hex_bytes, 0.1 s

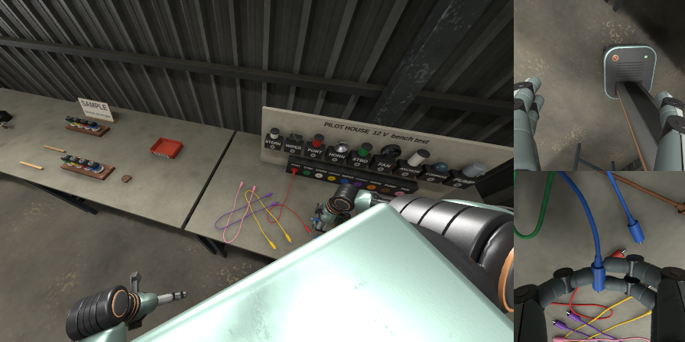R 259 734 272, -14 99 3, -20 0 -98, 7, tips 0 -13 128, 12 12 130, -12 11 130. L -303 667 -19, 1 100 0, 93 -1 36, 126, tips 0 75 145, 12 -74 147, -12 -74 147. Base. Head -26 53. Camera 799, 0 80 60, 100 0 0

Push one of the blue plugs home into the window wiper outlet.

7FD7FA7ED80D804851FFF800800800800800800800800800800800800800800800000800800800800800800800800800800800800800800
